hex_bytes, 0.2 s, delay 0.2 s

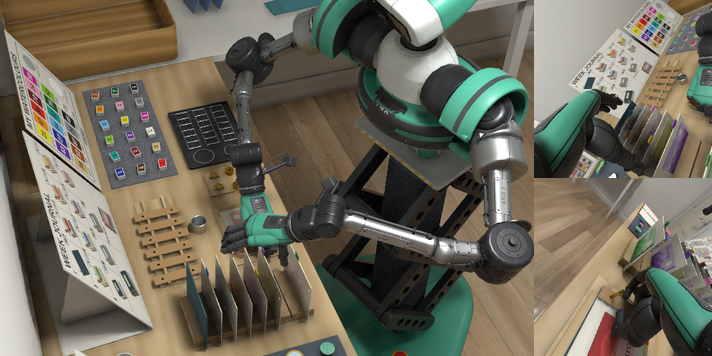R 6 1545 1349, -4 99 -9, 35 -7 -94, 10, tips 18 30 107, 18 64 109, 6 45 64, -10 42 57, -22 42 52. L -10 1347 1167, -21 98 8, 93 22 -29, 96, tips 15 12 123, 21 -106 124, 4 -106 125, -13 -107 122, -28 -104 102. Base. Camera 1553, 1 70 71, 100 -1 0

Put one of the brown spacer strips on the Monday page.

7E27EF6C8800800800D037F37D78007F38367FF8007FF8368027F68277FA80681E800800800800800800000800800800800800800800800800800800800800800800800800800
